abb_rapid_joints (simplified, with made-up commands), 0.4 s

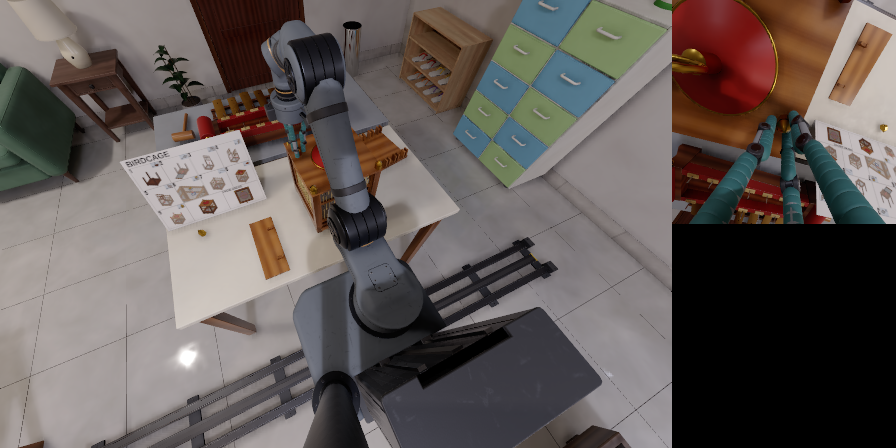R joints 1 -2 34 82 -21 76 -82, 632 6 287, 0 1 -100, -88 47 0, 24. Torso joints 777. Base. Camera 1 142 873, 45 -20 -87, -41 -91 0
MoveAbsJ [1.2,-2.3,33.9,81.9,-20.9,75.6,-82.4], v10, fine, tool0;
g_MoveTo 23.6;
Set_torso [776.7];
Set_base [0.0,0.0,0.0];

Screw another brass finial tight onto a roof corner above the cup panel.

MoveAbsJ [2.9,-5.8,36.5,70.7,-24.9,86.6,-101.9], v150, fine, tool0;
g_MoveTo 16.2;
Set_base [0.0,-0.2,0.0];
